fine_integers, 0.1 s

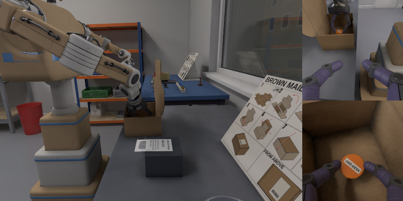R 398 -36 43, 13 60 -79, 98 -21 0, 37, tips 0 -28 146, 0 26 146. L 297 256 165, 8 -86 -50, -100 -9 0, 34, tips 0 25 146, 0 -25 147. Base. Camera 465 -898 364, -2 97 -26, 100 1 -3
39755,-3623,4279,-20559,-16568,-6967,3737,0,-2756,14569,0,2641,14625,29719,25623,16518,16643,-15217,9648,3355,0,2522,14587,0,-2493,14678,0,0,0

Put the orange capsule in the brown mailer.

39761,-3511,2137,-20624,-16599,-6921,2267,0,-1191,14087,0,248,13826,29723,25628,16507,16646,-15217,9642,3385,0,2533,14592,0,-2428,14653,1,1,-1
